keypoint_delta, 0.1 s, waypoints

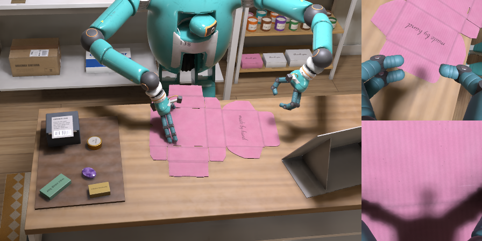R 38 1372 1501, 43 90 -3, -1 -3 -100, 126, tips 0 -102 125, 12 102 129, -12 103 128. L 429 1227 1502, -56 83 -6, -39 -20 90, 47, tips 0 33 129, 12 -32 130, -12 -32 130. Base. Camera 1373, 3 67 74, 100 -5 0

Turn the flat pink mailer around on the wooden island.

R532506461409509523543507553t500504502i500500500m500496502 L500500499499500504502501495t500500500i500500500m500500500 B500499500
